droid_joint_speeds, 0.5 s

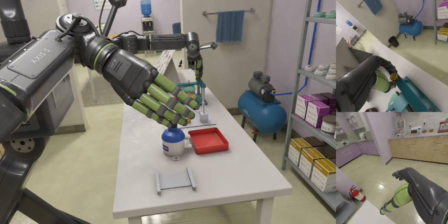R joints 93 80 -61 142 55 -106 141, 418 -344 328, 73 18 -66, 24 -97 0, 96, tips 15 -12 123, 21 106 124, 4 106 125, -13 107 122, -28 104 102. L joints 88 36 -90 41 53 -79 79, 654 482 121, 0 1 -100, -34 -94 -1, 17, tips 11 -30 124, 27 -61 126, 10 -65 125, -10 -41 62, -21 -41 56. Torso joints 434. Base. Camera 355 -784 497, 9 91 -41, 99 -13 -6

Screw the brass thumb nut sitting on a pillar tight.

[0.00, 0.00, 0.00, 0.00, 0.00, 0.00, 0.00, 0.00, 0.000, 0.000, 0.000, 0.000, 0.000, 0.000, 0.000, 0.000, 0.000, 0.000, 0.000, 0.000, 0.000, 0.000, 0.000, 0.00, 0.00, 0.00, 0.00, 0.00, 0.00, 0.00, 0.76, -0.011, 0.041, 0.009, 0.015, -0.021, 0.006, 0.007, -0.026, 0.006, 0.000, 0.000, 0.000, 0.000, 0.000, 0.000, 0.000, 0.000, 0.000, 0.000]
